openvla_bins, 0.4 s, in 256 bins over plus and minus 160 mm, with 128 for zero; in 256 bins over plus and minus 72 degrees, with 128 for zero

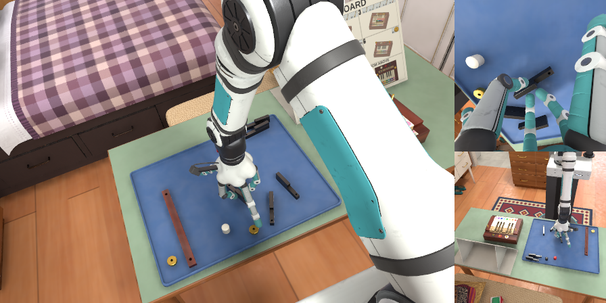R 33 105 933, 14 63 77, 75 -57 34, 20, tips 0 -18 147, 113 -37 129, 11 15 146, -11 14 147, -113 -37 129. Base. Camera 826, -13 -63 -77

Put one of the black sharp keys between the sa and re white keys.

129 132 133 128 128 128 33 128 129 128 128 128 128 128 128 128 128 128 128 128 128 128 128 128 128
